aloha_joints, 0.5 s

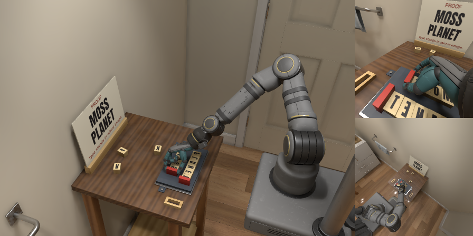R joints 73 59 62 128 0 -4 -25, 463 52 37, 1 59 -81, 100 2 2, 20, tips 16 17 104, 13 62 105, 6 38 53. Torso joints 578. Base. Camera 158 845 1021, 26 -71 -66, -94 -35 1
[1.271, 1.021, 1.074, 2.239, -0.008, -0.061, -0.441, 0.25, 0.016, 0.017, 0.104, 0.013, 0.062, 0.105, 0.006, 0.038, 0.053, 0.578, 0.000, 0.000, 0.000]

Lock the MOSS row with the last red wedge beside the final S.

[1.265, 1.018, 1.068, 2.243, -0.004, -0.065, -0.438, 0.32, 0.016, 0.014, 0.104, 0.013, 0.067, 0.105, 0.006, 0.038, 0.053, 0.578, 0.000, 0.000, 0.000]
